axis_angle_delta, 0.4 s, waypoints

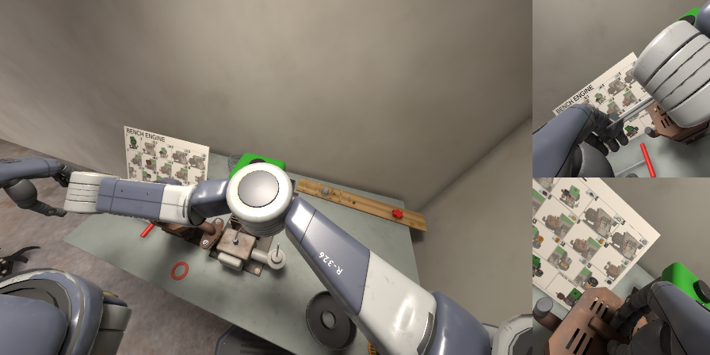R 395 315 216, 0 -1 -100, 97 -23 0, 9, tips 15 35 124, 24 59 125, 7 59 125, -10 43 56, -22 42 51. L 297 436 362, 0 -1 -100, -99 17 0, 35, tips 15 -22 124, 21 -72 126, 4 -72 125, -13 -73 121, -28 -74 110. Base. Head 5 47. Camera 112 10 671, 68 5 -73, 8 -100 0

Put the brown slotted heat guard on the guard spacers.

right position: 0.0 -0.1 -0.7; rotation: 0.98 0.22 -0.01 0.4; gripper: 0.0; thumb: 0.1 1.3 -0.4; index: -0.1 -0.6 -0.2; middle: 0.0 -0.7 -0.4; ring: 0.0 -0.1 0.0; little: 0.1 0.0 0.0
left position: 0.0 0.0 0.0; rotation: -0.84 0.54 0.06 0.1; thumb: 0.0 0.0 0.1; index: 0.0 0.0 0.0; middle: 0.0 0.0 0.0; little: -0.1 0.1 0.0
base: 0.0 0.0 0.0
